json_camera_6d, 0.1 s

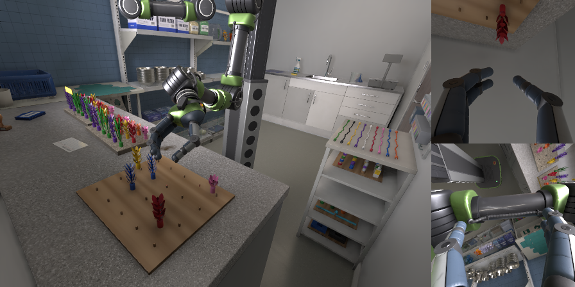R -229 -778 1013, -6 89 45, -91 14 -39, 126, tips 0 -75 146, 12 74 147, -12 74 147. L -106 21 439, -31 81 -50, 93 16 -33, 33, tips 0 25 145, 12 -25 146, -12 -24 147. Base. Camera 1324, 6 -89 -45
{"right": {"position": [-0.229, -0.778, 1.013], "rotation": [0.414, 0.431, -0.802, -0.908, 0.139, -0.395], "gripper": 0.126, "thumb": [0.000, -0.075, 0.146], "index": [0.012, 0.074, 0.147], "middle": [-0.012, 0.074, 0.147]}, "left": {"position": [-0.106, 0.021, 0.439], "rotation": [0.192, 0.564, 0.803, 0.931, 0.155, -0.332], "gripper": 0.033, "thumb": [0.000, 0.025, 0.145], "index": [0.012, -0.025, 0.146], "middle": [-0.012, -0.024, 0.147]}, "base": [0.000, 0.000, 0.000]}

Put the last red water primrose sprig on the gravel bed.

{"right": {"position": [-0.229, -0.777, 1.013], "rotation": [0.414, 0.431, -0.802, -0.908, 0.139, -0.395], "gripper": 0.126, "thumb": [0.000, -0.075, 0.146], "index": [0.012, 0.074, 0.147], "middle": [-0.012, 0.074, 0.147]}, "left": {"position": [-0.112, 0.038, 0.427], "rotation": [0.312, 0.412, 0.856, 0.911, 0.128, -0.393], "gripper": 0.033, "thumb": [0.000, 0.026, 0.145], "index": [0.012, -0.024, 0.146], "middle": [-0.012, -0.025, 0.147]}, "base": [0.000, 0.000, 0.000]}
